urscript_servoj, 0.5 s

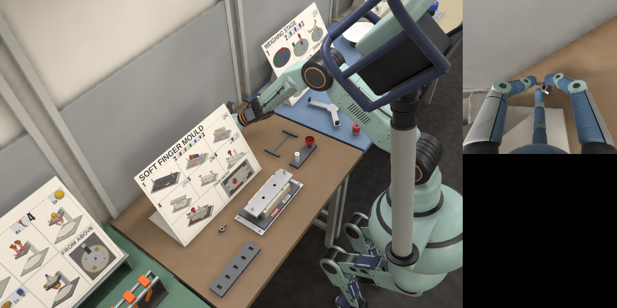R joints -1 40 92 -65 -29 -138, 684 124 52, 68 46 -58, -48 -32 -82, 17, tips 0 -15 146, 16 8 147, -15 8 147. Torso joints 161. Base. Camera -185 866 1146, 50 -47 -73, -77 -63 -12
servoj([-0.0180, 0.6972, 1.6099, -1.1372, -0.5079, -2.4143])
rq_move(225)
set_thumb([0.000, -0.015, 0.146])
set_index([0.016, 0.008, 0.147])
set_middle([-0.015, 0.008, 0.147])
set_torso([0.161])
set_base([0.000, 0.000, 0.0000])

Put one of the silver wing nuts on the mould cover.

servoj([0.1627, 0.5419, 1.8494, -1.3722, -0.7647, -2.4413])
rq_move(226)
set_thumb([0.000, -0.016, 0.146])
set_index([0.015, 0.008, 0.146])
set_middle([-0.014, 0.008, 0.146])
